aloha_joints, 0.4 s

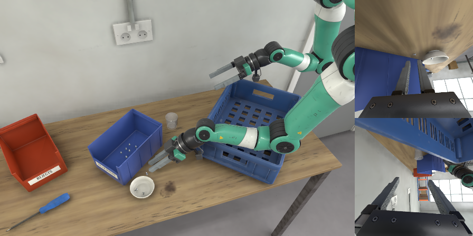R joints -23 -26 140 -1 -51 9, 317 -65 198, 83 35 -44, -33 94 13, 80. L joints 2 9 84 -20 -48 25, 484 274 45, 69 27 -67, -35 94 2, 19. Torso joints 328. Base. Camera 279 761 825, 16 -68 -72, -98 -22 0
[0.030, 0.153, 1.465, -0.341, -0.837, 0.439, 0.24, -0.409, -0.448, 2.452, -0.011, -0.887, 0.153, 1.00, 0.328, 0.000, 0.000, 0.000]

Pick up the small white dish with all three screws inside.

[0.025, 0.164, 1.442, -0.327, -0.842, 0.453, 0.24, -0.407, -0.448, 2.452, -0.008, -0.887, 0.150, 1.00, 0.328, 0.000, 0.000, 0.000]
